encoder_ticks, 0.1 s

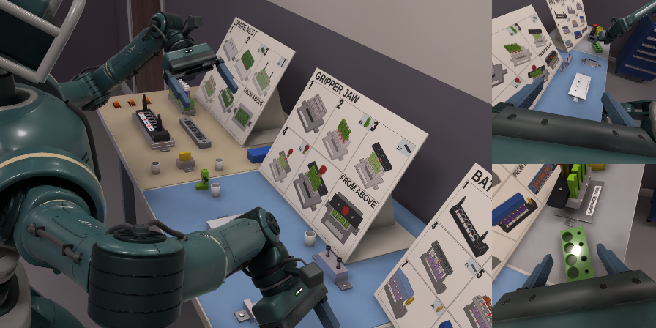R joints -28 110 14 129 -123 82 117, 391 -448 67, 31 -55 -78, -87 -49 0, 83. L joints 61 53 -29 113 -70 76 -26, 435 137 262, 21 -83 -52, -98 -19 -9, 110. Torso joints 364. Base. Camera 39 -939 692, 36 81 -46, 92 -40 3
1725,3302,2208,3517,647,2978,3383,83,2740,2649,1722,3336,1249,2912,1751,110,364,0,0,2048

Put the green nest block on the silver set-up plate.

1673,3303,2202,3496,608,2943,3402,72,2739,2650,1723,3337,1249,2912,1751,110,364,0,0,2048
